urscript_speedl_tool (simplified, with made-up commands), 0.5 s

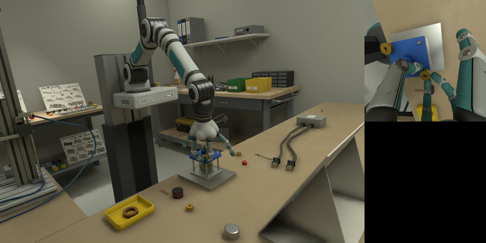R 60 350 830, 1 99 17, -38 16 -91, 28, tips 0 -23 146, 95 -31 142, 14 15 145, -8 21 145, -101 -33 139. Camera 465, -2 25 97, 100 8 0

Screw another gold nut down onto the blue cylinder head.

speedl(in_tool([-0.001, 0.000, 0.001, 0.00, 0.00, -1.94]), a=5)
rq_move(208)
set_thumb([0.000, -0.001, 0.003])
set_index([0.021, -0.007, -0.017])
set_middle([0.000, 0.002, 0.000])
set_ring([-0.005, 0.000, 0.000])
set_little([-0.010, -0.003, -0.008])
